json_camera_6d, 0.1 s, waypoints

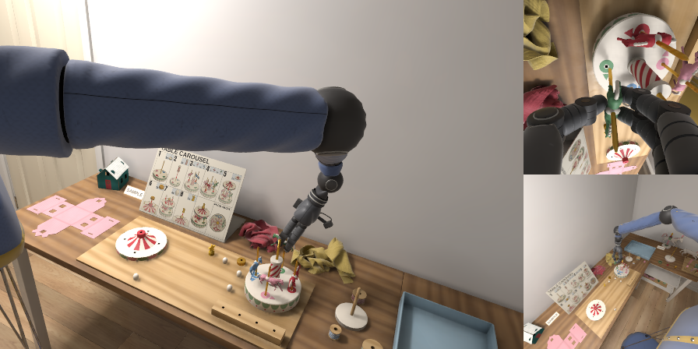R 82 225 1182, -47 79 38, -41 19 -89, 9, tips 0 -16 176, 15 14 178, -15 18 178. Base. Camera 1645, 10 -89 -45
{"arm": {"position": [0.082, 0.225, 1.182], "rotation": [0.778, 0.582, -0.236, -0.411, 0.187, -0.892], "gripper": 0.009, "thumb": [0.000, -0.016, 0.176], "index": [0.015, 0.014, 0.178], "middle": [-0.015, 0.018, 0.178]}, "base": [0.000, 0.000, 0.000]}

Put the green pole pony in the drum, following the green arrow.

{"arm": {"position": [0.079, 0.228, 1.187], "rotation": [0.816, 0.554, -0.169, -0.332, 0.210, -0.919], "gripper": 0.000, "thumb": [0.000, -0.011, 0.174], "index": [0.015, 0.011, 0.177], "middle": [-0.015, 0.013, 0.176]}, "base": [0.000, 0.000, 0.000]}
